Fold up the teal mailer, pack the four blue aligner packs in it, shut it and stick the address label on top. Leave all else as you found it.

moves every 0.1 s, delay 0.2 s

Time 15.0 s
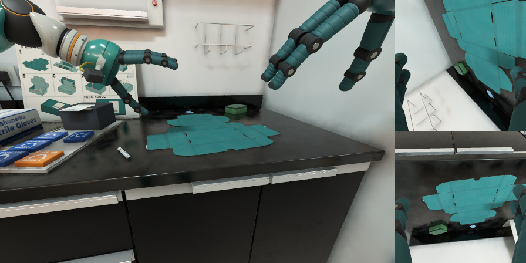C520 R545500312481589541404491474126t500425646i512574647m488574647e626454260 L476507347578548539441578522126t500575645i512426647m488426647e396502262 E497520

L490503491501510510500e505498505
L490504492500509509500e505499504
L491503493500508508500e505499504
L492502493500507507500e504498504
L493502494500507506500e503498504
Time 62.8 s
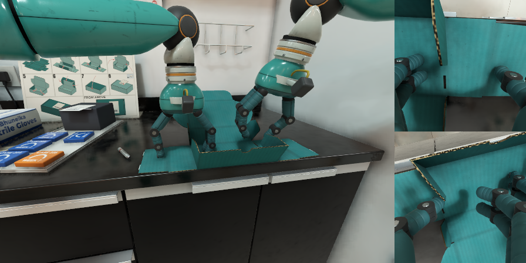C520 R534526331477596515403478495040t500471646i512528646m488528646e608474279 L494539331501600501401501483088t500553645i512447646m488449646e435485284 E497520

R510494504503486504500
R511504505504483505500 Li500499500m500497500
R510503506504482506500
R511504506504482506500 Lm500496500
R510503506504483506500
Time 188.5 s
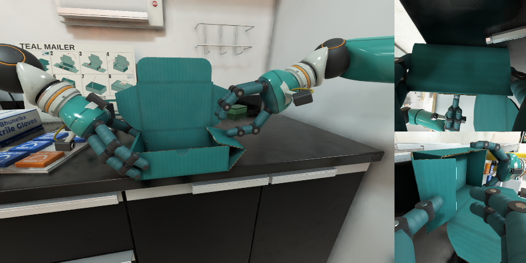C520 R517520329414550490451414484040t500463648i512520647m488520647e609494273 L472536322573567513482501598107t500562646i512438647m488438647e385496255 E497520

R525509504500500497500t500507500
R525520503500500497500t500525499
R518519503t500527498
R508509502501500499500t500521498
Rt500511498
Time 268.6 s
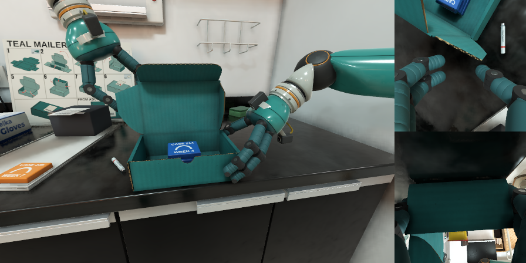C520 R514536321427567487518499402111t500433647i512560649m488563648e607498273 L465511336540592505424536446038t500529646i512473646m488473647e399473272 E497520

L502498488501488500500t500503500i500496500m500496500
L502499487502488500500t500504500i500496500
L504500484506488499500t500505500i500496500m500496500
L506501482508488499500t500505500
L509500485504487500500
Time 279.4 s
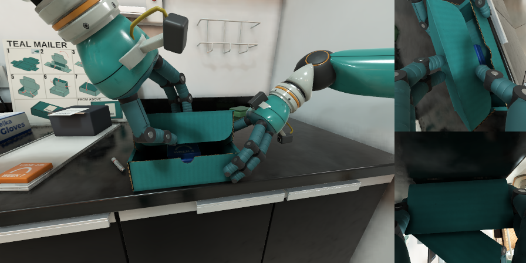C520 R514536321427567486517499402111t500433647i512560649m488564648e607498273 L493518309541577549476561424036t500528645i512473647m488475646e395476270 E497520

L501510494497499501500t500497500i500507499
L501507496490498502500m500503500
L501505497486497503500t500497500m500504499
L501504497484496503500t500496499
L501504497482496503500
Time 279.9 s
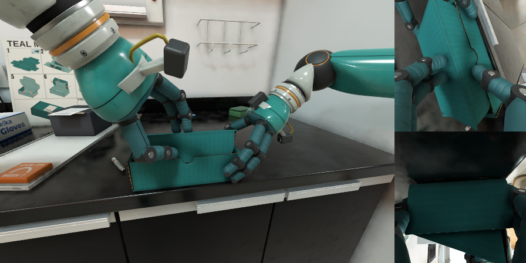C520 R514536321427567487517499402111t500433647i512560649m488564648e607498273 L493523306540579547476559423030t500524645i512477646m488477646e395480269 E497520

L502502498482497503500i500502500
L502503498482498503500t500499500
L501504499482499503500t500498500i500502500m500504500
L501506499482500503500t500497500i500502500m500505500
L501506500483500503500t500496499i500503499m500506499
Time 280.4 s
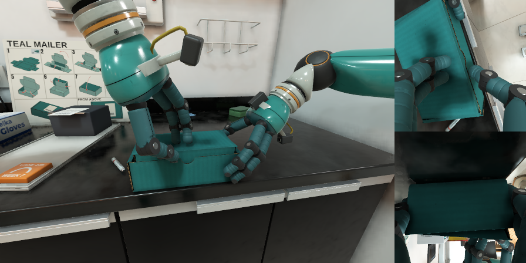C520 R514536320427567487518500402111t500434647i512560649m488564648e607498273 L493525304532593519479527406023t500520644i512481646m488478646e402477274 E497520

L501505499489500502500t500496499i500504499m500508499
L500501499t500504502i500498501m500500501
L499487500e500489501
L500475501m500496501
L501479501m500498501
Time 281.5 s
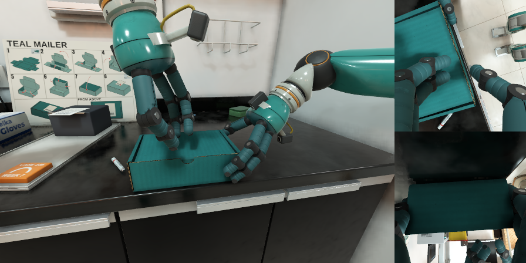C520 R514536321427567486518499402111t500433647i512560649m488564648e607498273 L494519304529596501478508403024t500521645i512480646m488480647e407472277 E497520

L453496520515493504500
L452496520515492504500i500499500m500499500
L453496520514492504500
L452496520515492505500
L453497520515493505500
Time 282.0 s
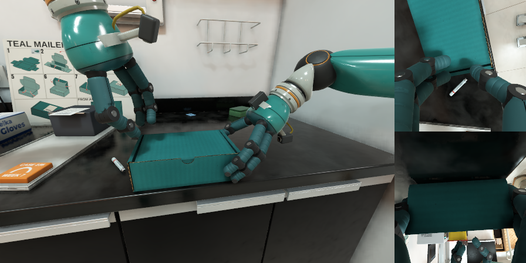C520 R514536321427567486518499402111t500433647i512560649m488564648e607498273 L475517312523594523488527404024t500521645i512480646m488480647e393469269 E497520

L453496521515493505500t500501500e476492474
L452496521515493504500
L453497520515492504500
L452498520514492504500
L453498521514493504500
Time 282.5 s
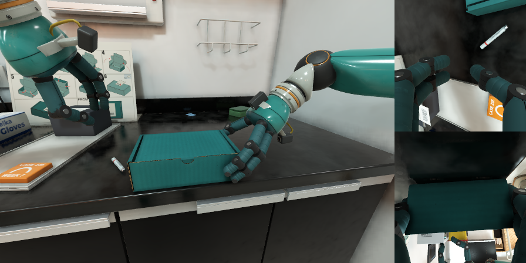C520 R514536321427567486518499402111t500433647i512560649m488564648e607498273 L448515324511585551497551414025t500522645i512479647m488479647e379466254 E497520

L454501522512494504500
L454506522509495503500
L455512523e493500487
L459515522502499500500
L475511514
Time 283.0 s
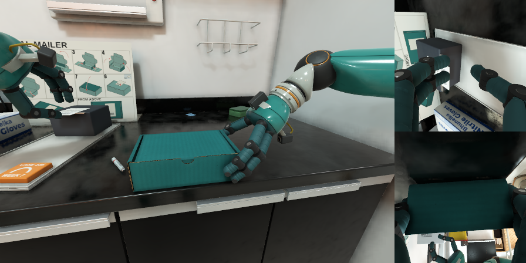C520 R514536321427567486518499402111t500433647i512560649m488564648e607498273 L423515336498572569502569428026t500522645i512479647m488479647e372467243 E497520

L491505505
hold
hold
hold
hold
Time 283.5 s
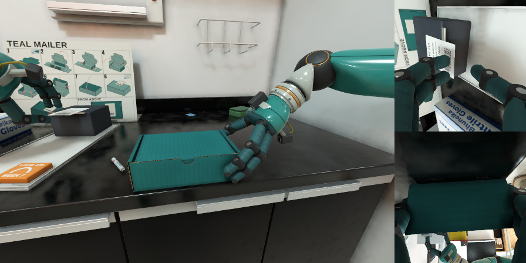C520 R514536321427567486518499402111t500433647i512560649m488564648e607498273 L411519342497571571503571429026t500522645i512479647m488479647e371467240 E497520

L499503507
L497506514500501500500
L496507518
L497505519500501500500
L499502519
L500500518m500501500
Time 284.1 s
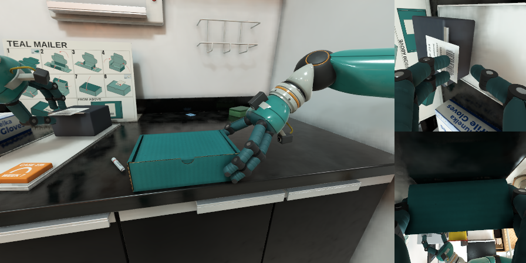C520 R514536321427567486518499402111t500433647i512560649m488564648e607498273 L410521347498571570502570429026t500522645i512479647m488479647e372469243 E497520

L500499510t500496499i500503499m500504499
L499499502t500497500i500503500m500504500
L499499498t500498500i500501500m500502500
L500499498t500495499i500504500m500504499
L501499498t500496500i500504500m500504500
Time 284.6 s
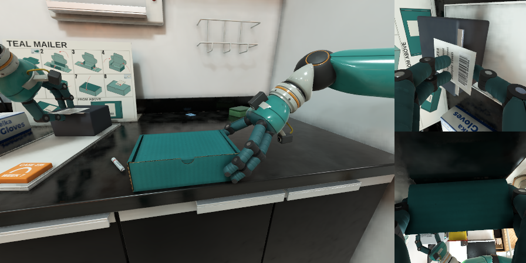C520 R514536321427567486518499402111t500433647i512560649m488564648e607498273 L410522354498571570502570429022t500520645i512480646m488481647e375471248 E497520

L500499498t500496500i500504500m500505500
L500499498t500497500i500504500m500504500
L500499498t500496500i500504500m500505500
L500499498t500496500i500504500m500505500
L499499498t500496500i500504500m500505500
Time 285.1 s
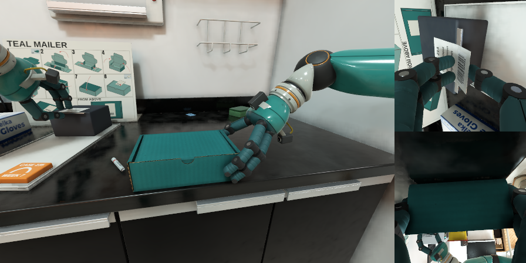C520 R514536321427567486518499402111t500433647i512560649m488564648e607498273 L410521353498571571502571429011t500515645i512486646m488487647e374471247 E497520

Lt500496500i500504500m500505500
L500500499t500496500i500504500m500505500
Lt500496501i500504501m500501500
Lt500496500i500505500m500500499
Lt500497498i500502499m500505498
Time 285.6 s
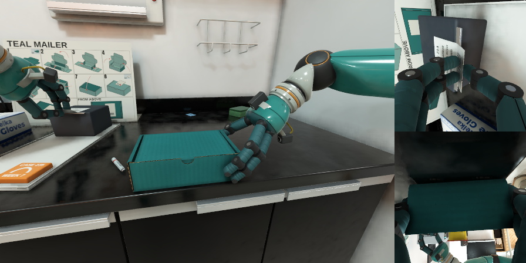C520 R514536321427567486518499402111t500433647i512560649m488564648e607498273 L410521352498571571502571429000t500509645i512491646m488492647e374470247 E497520

Lt500493496i500505496m500509496
Lt500490494i500507495m500511495
Lm500510496
L500500499i500507497
L500495496t500491496
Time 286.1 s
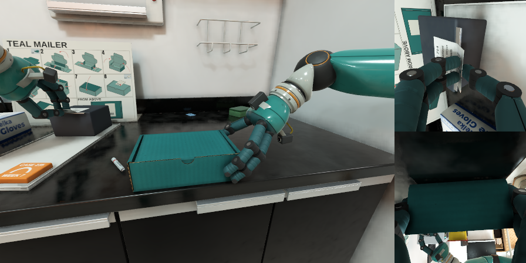C520 R514536321427567486518499402111t500433647i512560649m488564648e607498273 L410521352498571571502571429000t500508645i512493646m488493647e374470246 E497520

L501489492
L501486490
L500485491t500494497i500506498m500507497
L499485492t500496498i500505498m500505498
L500486493
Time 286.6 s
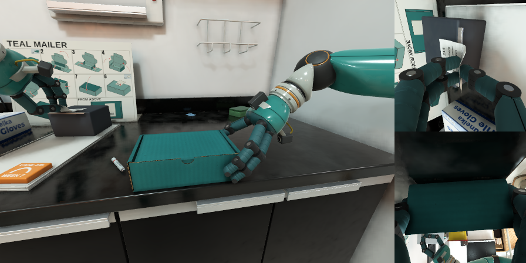C520 R514536321427567486518499402111t500433647i512560649m488564648e607498273 L410517349498571571502571429000t500506644i512493646m488495646e373468245 E497520

L500486493t500495498
L503486491
L516490483500499500500e499490496
L532494474500497500500
L539495470500496500500
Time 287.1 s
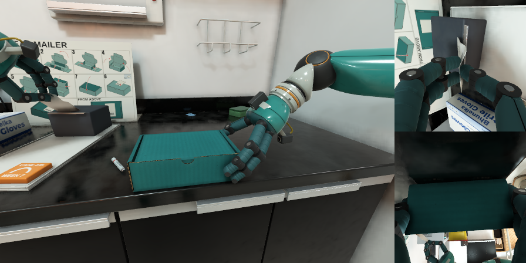C520 R514536321427567486518499402111t500433647i512560649m488564648e607498273 L410509345498571571502571429000t500507645i512493646m488495646e371464241 E497520

L539496470500496500500
L539496470500496500500
L540495470500496500500
L539495471499496501500t500494497i500506498m500506498
L540496470499496501500t500495498i500505498m500505498
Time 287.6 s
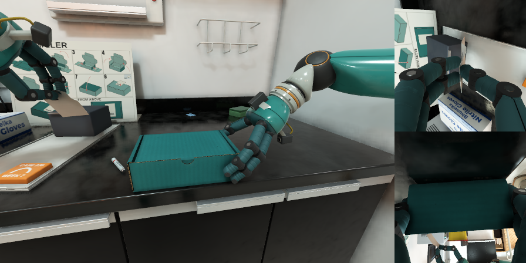C520 R514536321427567486518499402111t500433647i512560649m488564648e607498273 L430507329494570571507571430000t500507645i512493646m488495646e373463244 E497520

L540496472500497500500t500494497m500506498e524502532
L542497475500497500500t500493497i500506498m500507497e530502536
L544500485m500506497e539506540
L548503495499499500500t500495498i500505498m500505498e545509540
L549506501e549507537
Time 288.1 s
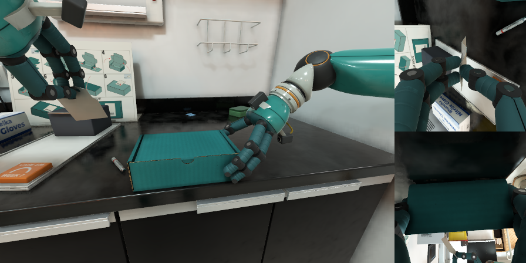C520 R514536321427567486518499402111t500433647i512560649m488564648e607498273 L451504314489570570511571431000t500507645i512493646m488495647e384465260 E497520

L549506504e550495532
L549507505e550486526
L549506505e550486521
L549505505e551486517
L545507505e546489512
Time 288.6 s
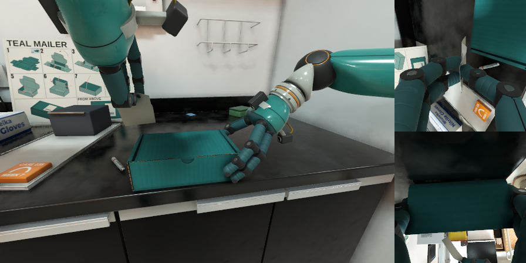C520 R514536321427567486518499402111t500433647i512560649m488564648e607498273 L477507314488571569512570430000t500507645i512493646m488495647e410464279 E497520

L529504503e529493506
hold
hold
hold
hold
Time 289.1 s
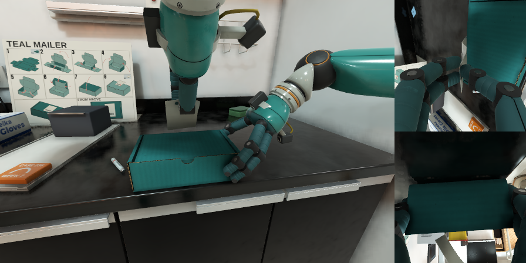C520 R514536321427567486518499402111t500433647i512560649m488564648e607498273 L495509316488571569512571430000t500507645i512493646m488495647e429460284 E497520

hold
L500508500t500489495i500509496m500509496
L500516499t500482490i500514493m500515493
L501519496t500480489i500516492m500516492
L502518493m500517492
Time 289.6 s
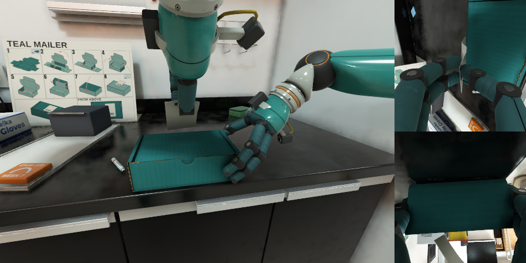C520 R514536321427567487518499402111t500433647i512560649m488563648e607498273 L495510316488571569512570430000t500507645i512493646m488495647e429461284 E497520

L501517492i500516492
L501517492498500500500
L501518492496500499500
L501517494495500499500t500485492i500512494m500512494e501507500
L500510499491500499500t500495498i500504498m500504498
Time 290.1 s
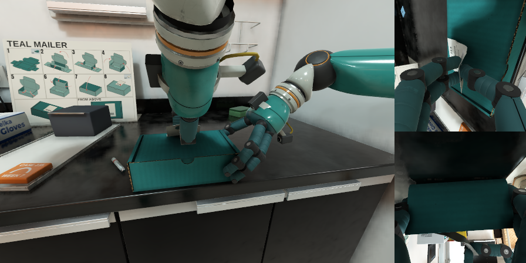C520 R514536321427567486518499402111t500433647i512560649m488564648e607498273 L496520313488572569512570429000t500506644i512494646m488496647e430467285 E497520

L499502503486499498500t500501500i500499500m500499500
L499500504483499497500t500502500i500498500m500498500
L499501505483500497500t500501500i500501500m500501500
L499501506483501497500t500502501i500499500m500499500
L498501505483500497500t500506501i500497500m500497500
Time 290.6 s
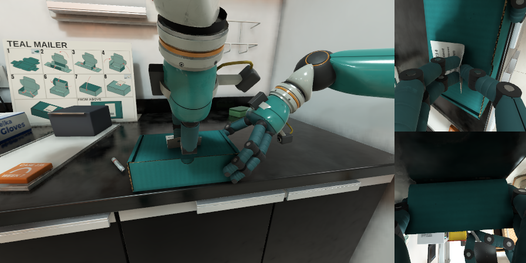C520 R514536321427567486518499402111t500433647i512560649m488563648e607498273 L496525312490584553515554417000t500507644i512492646m488494647e428469285 E497520

L498502505483500497500t500512502i500491500m500489499
L499503505482500497500t500511502i500495500m500493499
L499503504482500497500t500517503i500494501m500492500
L499504503483500497500t500517503e503503501
L499504504484500497500t500517502i500496500m500496500e504503501
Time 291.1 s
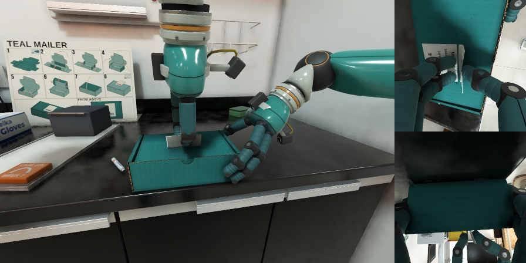C520 R514536321427567486518499402111t500433647i512560649m488563648e607498273 L496525314495597525517525405007t500510643i512486646m488486646e426470284 E497520

L499503505483500497500t500511501i500496500m500497500
L499502504483500497500
L500503503484500497500t500497499i500502500m500503500
L500503501490500498500t500487496i500507498m500507498
Lt500478493i500513496m500513496
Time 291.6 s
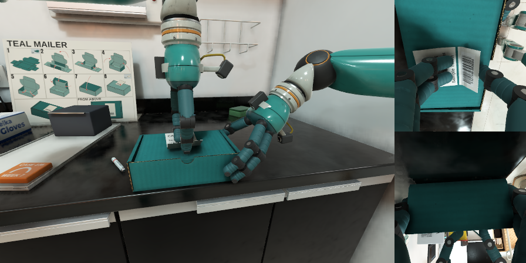C520 R514536320427567486518499402111t500434647i512561649m488563648e607498273 L495526315501600493517493402029t500529646i512483646m488483646e429472285 E497520

Lt500476491i500515494m500515494
Lt500502503i500490503m500491503
Lt500512507
Lt500518508i500482504m500482504
L500504498501500500500t500516505i500491501m500491501
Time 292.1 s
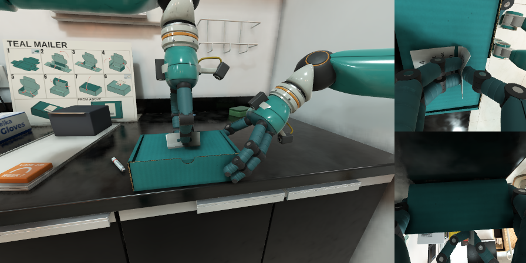C520 R514536321427566486517499402111t500433647i512560649m488563648e607498273 L495526315503599484517484403000t500509639i512493643m488493643e431473285 E497520

L500503496502500501500t500511502i500491501m500491501
L500502495502500501500t500511501i500489502m500489502
L501502494i500487502m500487502
L501502493501501500500t500512500i500483503m500483503
L501502494502500500500t500503499
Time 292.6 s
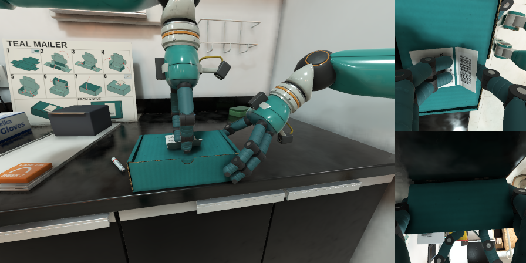C520 R514536320427566486518499402111t500434647i512561649m488563648e607498273 L496526314502599487517487402027t500526647i512482644m488482645e430473285 E497520

L500503495502500501500t500499498i500484502m500484502
L500503496502500501500t500499498i500483501m500483501
L500503496t500501499i500485501m500484501
L500503496501500500500i500488501
L499504498
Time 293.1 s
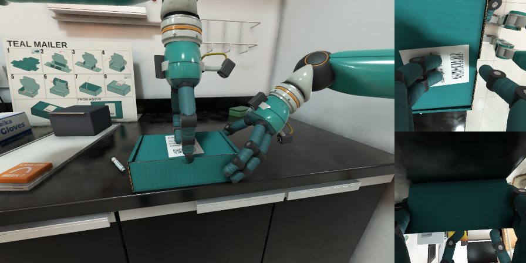C520 R514536321427566486518498402111t500433647i512561649m488563648e607498273 L496526311502600490517490402049t500533646i512467646m488467646e428473285 E497520

Li500495500m500495500
Li500497500m500497500
Li500498501m500499501
L499504500i500500501m500500501
Li500501501m500501501
Li500502501m500502501
L499503500500500501500i500503501m500503501
L499498501502500501500m500504500
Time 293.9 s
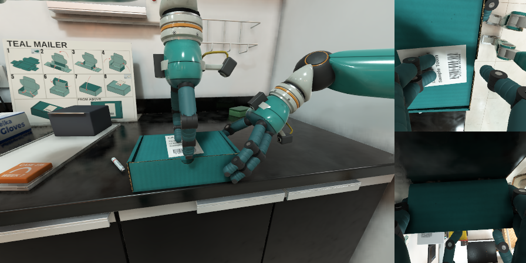C520 R514536320427566486518498402111t500433647i512561649m488563648e607498273 L497525310502600492517492402056t500534645i512461647m488461647e428473285 E497520

L499494503504500501500t500499500i500504500m500504500
L498494508505500501500t500498500i500502499m500501499
L498498512505500501500t500492499i500506499m500505499
L498501514504500501500t500498500
L498502513504500501500t500492499i500507499m500507499
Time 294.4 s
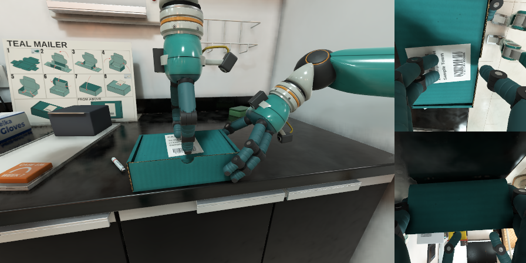C520 R514535321427566486518499402111t500434647i512561649m488563648e607498273 L496523312500600498517498401051t500533645i512465647m488465647e427471285 E497520

L498503509t500502500i500501500m500502500
L499505504502500500500
L500509501
L500510500
L500507500
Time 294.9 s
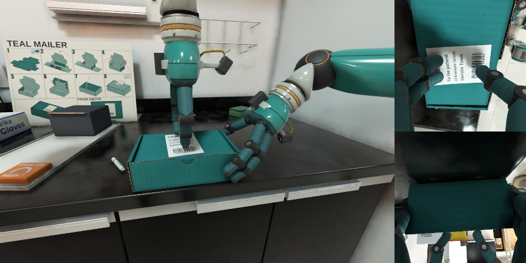C520 R514535321427567486518499402111t500434647i512561649m488563648e607498273 L495525318499600503517503401040t500528645i512471646m488471646e428471285 E497520

hold
Lt500501501m500499501
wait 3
Rt500515503i500481502m500491502 Li500498501
Rt500504501i500495501m500497501 Lm500498501
Rt500499500i500501500m500501500
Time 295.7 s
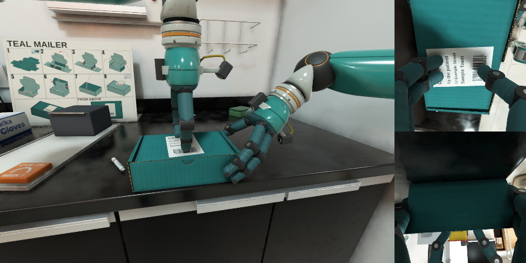C520 R514536321427566486518499402112t500433647i512561649m488563648e607498273 L495526318499600504517504401043t500531645i512470646m488470646e428472285 E497520

Rt500498500i500502500m500502500
Rt500498501i500503501m500503501 Lt500502500
Rt500497501i500504501m500504501
Rt500492497i500512497m500511496 Lm500498501
Rt500491495i500511495m500512494 Li500497501
Rt500492495i500509496m500511494
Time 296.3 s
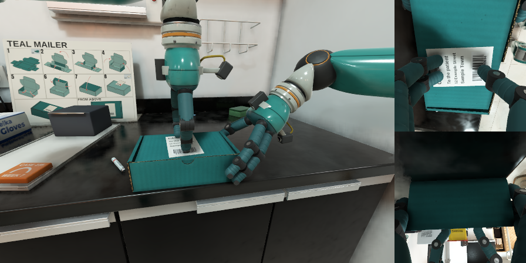C520 R514536321427567487518500402126t500426646i512567649m488572648e607498273 L495526318499600505517505402044t500531645i512470647m488470647e428472285 E497520

Rt500497498i500506497m500503498
Rm500499500 Lm500498501
Rt500502501m500497501
Rm500498501 Lt500501501m500497501
hold
hold
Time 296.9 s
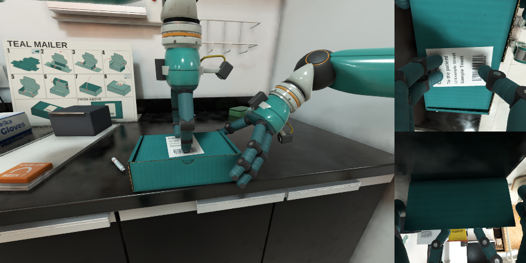C520 R514536321427567487518500402126t500420642i512578644m488579643e607498273 L495526318499600505517505402044t500532645i512470647m488470647e428472285 E497520

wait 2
Lt500501500m500497500
L499502499
L498492499500501500500
R503499501 L495480498501503500500t500502500i500496500m500497500e494486499
R515496503 L489476494503509500500i500499500m500499500e485483496
R527493506i500499501m500501500 L483481491505514500500t500502500i500499500
R532490507498502499500i500499500m500500501 L481487489505516500500
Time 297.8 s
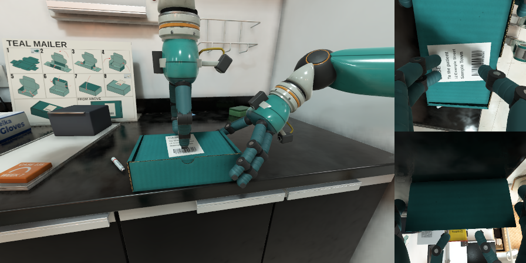C520 R514535321427567487518500402126t500420642i512579644m488579644e608498273 L494522317499600505515505401048t500532646i512467647m488467647e427469284 E497520

R531487505496504497500m500501500 L480490490505516501500t500503500i500498500m500498500
R526483503493507495500t500504502i500496501m500496501 L480491490505516501500
R520481500491510494500t500501501i500501500 L480490490505516500500t500503500i500497500m500497500
R515481498491511493500t500505502i500498501m500494502 L480490490505516500500
R512482497491511493500t500501501i500499501m500499501 L479491490505516501500t500503500i500497500m500497500
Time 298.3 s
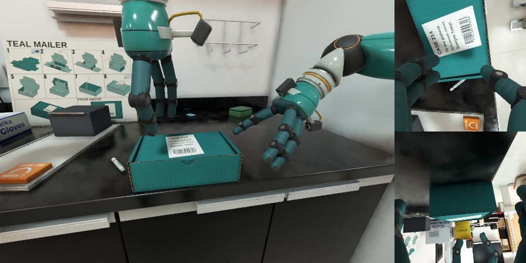C520 R529529324429569487511494401126t500421643i512577645m488579644e614492270 L484515312501599515486515402053t500535646i512466647m488466647e413465280 E497520

R511482498490512493500t500501501e506479500 L480490490505516501500
R510482497490512493500t500501501i500498501m500500501e505479500 L480491490504516500500t500503500i500497500m500497500
R511481498490511493500t500503501m500496502e504481500 L480490490504517500500
R510484498491510494500t500501501i500501500m500501500 L480490490505516500500t500503500i500497500m500497500
R505491499495506496500i500499500m500499500 L480491490505516500500
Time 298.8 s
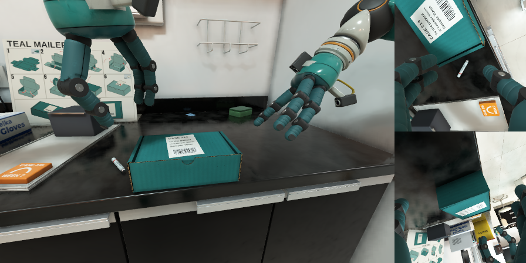C520 R536519322436576489488476404126t500424645i512575646m488575646e619482269 L474509307507597524458524413059t500539646i512462647m488462647e399462272 E497520

R501497499i500499501 L482492491505514501500m500498500
L489495495503509501500
L497499499500503500500
Rm500501500 L501500500
hold
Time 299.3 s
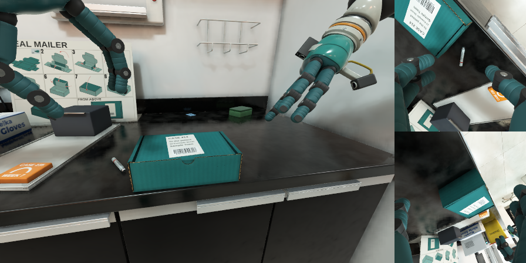C520 R539515322440579489477470408126t500425646i512574647m488573646e619477269 L464505303513595530436531429065t500541646i512460647m488460647e387460262 E497520

R500500500
hold
hold
hold
hold
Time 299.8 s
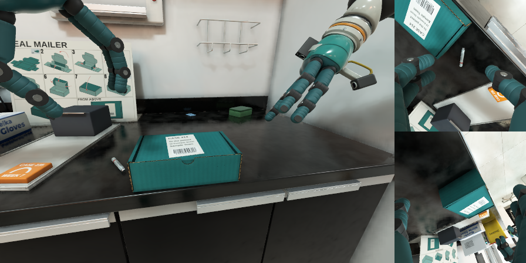C520 R539515322440579489477470407126t500425646i512574647m488575646e619477269 L465504302513595529436530429065t500541646i512460647m488459647e387460262 E497520

hold
hold
hold
hold
hold
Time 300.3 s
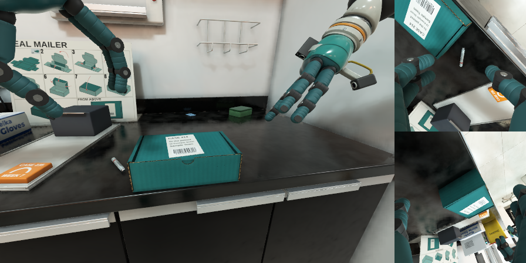C520 R539515322440579489477470407126t500425646i512574647m488574646e619477269 L465504302513595529436530429065t500541646i512460647m488459647e387460262 E497520

done
